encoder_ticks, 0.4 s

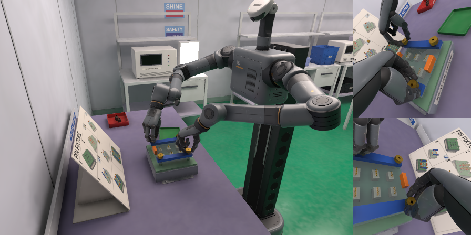R joints 59 39 -65 96 54 -54 25, 616 22 964, 2 -1 -100, 70 72 0, 17, tips 16 30 123, 25 63 124, 6 64 124, -14 43 56. L joints 39 79 -57 130 58 -44 26, 502 161 962, -2 0 -100, -75 66 1, 17, tips 17 -29 123, 25 -61 124, 6 -63 124, -14 -43 56. Torso joints 710. Camera 862 952 1521, -33 -84 -43, -93 36 0
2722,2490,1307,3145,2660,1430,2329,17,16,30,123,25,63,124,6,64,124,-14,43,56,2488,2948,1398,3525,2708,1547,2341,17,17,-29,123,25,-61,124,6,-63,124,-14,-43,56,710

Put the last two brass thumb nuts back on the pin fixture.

2687,2382,1304,3139,2353,1161,2836,2,20,44,119,24,56,122,6,56,121,-13,42,56,2601,2897,1402,3365,3223,1440,1602,2,18,-43,119,24,-55,122,6,-57,122,-13,-42,56,710
